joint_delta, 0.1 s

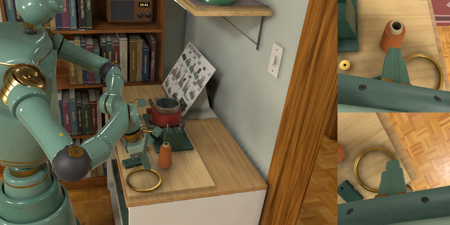R joints 65 63 -69 128 85 -104 -71, 455 -284 126, 34 -9 -94, -24 -97 0, 0. L joints 76 -3 -93 95 55 -105 -61, 490 -127 126, 69 -16 -71, -23 -97 0, 0. Torso joints 285. Base. Camera 281 -1269 882, 20 85 -48, 98 -20 6

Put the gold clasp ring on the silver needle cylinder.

R438506486486407570473500 L466487460461441549502500 B500500500
